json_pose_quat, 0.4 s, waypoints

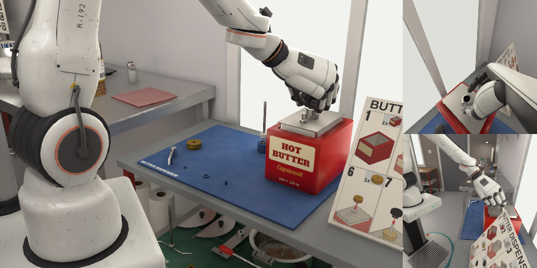R 670 214 225, 37 43 -82, 77 -64 1, 20, tips 21 37 177, 22 96 178, 9 62 105, -14 58 94, -31 55 84. Base. Camera 69 -598 552, 32 86 -39, 93 -35 -3
{"arm": {"position": [0.670, 0.214, 0.225], "rotation": [0.122, -0.865, -0.404, -0.270], "gripper": 0.020, "thumb": [0.021, 0.037, 0.177], "index": [0.022, 0.096, 0.178], "middle": [0.009, 0.062, 0.105], "ring": [-0.014, 0.058, 0.094], "little": [-0.031, 0.055, 0.084]}, "base": [0.000, 0.000, 0.000]}

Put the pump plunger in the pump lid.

{"arm": {"position": [0.662, 0.242, 0.243], "rotation": [0.097, -0.879, -0.399, -0.242], "index": [0.022, 0.097, 0.178], "middle": [0.008, 0.062, 0.105], "ring": [-0.014, 0.058, 0.093], "little": [-0.030, 0.055, 0.084]}}
